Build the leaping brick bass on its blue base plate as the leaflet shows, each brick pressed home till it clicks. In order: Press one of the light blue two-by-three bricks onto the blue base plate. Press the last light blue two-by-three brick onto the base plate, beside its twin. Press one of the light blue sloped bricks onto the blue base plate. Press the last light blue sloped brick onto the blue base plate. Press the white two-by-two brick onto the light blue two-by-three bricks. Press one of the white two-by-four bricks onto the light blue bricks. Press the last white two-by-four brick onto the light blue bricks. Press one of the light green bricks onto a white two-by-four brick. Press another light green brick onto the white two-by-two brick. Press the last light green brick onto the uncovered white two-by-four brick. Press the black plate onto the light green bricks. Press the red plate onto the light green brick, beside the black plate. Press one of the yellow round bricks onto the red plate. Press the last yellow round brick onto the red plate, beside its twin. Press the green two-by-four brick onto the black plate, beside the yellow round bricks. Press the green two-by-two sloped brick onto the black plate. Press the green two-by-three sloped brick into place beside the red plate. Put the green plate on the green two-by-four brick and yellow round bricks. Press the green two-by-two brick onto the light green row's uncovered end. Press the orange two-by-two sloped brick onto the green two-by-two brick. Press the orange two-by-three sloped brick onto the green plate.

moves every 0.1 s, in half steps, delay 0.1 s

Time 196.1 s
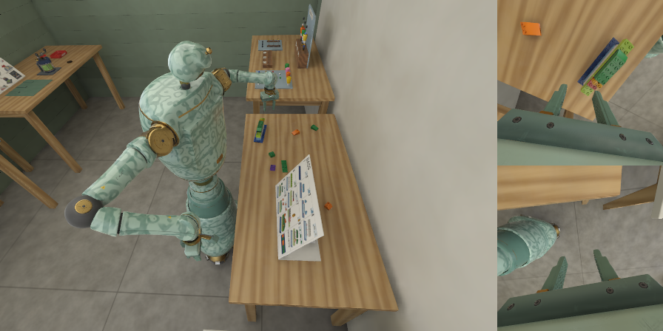C548 R438732342500600500506500400050e374642338 L526731579500600500402500479049e455674592

B516532424
B516532424
B515531427
B514529434
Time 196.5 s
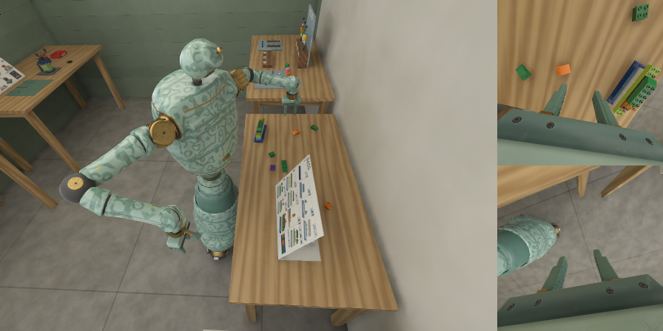C548 R425731349500600500487500401050e359642359 L555731566500600500400500498049e492674590

B512524444
B509519457
B506513471
B502506486
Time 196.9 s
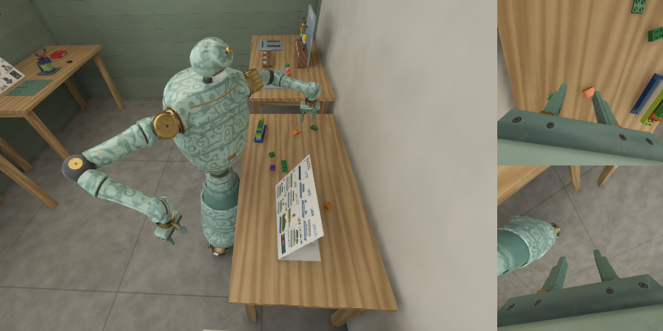C548 R412731358500600500468500405050e351642378 L582732546499600500402499517049e520674583

hold
hold
hold
hold
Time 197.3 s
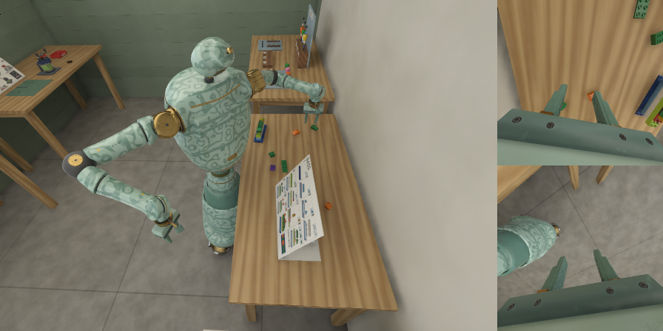C548 R410732360500600500466500406050e350642381 L584731543500600500402500520049e524674582

hold
hold
hold
L508502515500496500500
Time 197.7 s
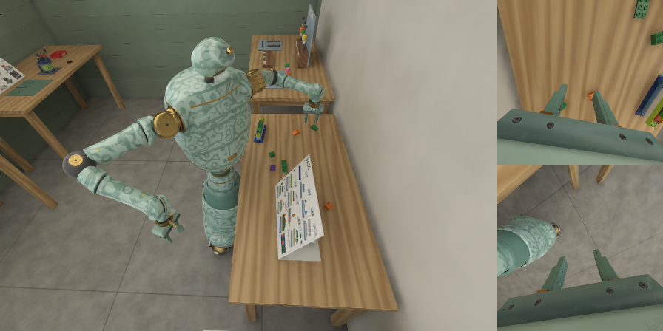C548 R410731360500600500466500406050e350642381 L584731543500600500402500520049e524674582

L519510534500490500500
L535522557500468500500
L547536576500444500500
L553550589501430499500
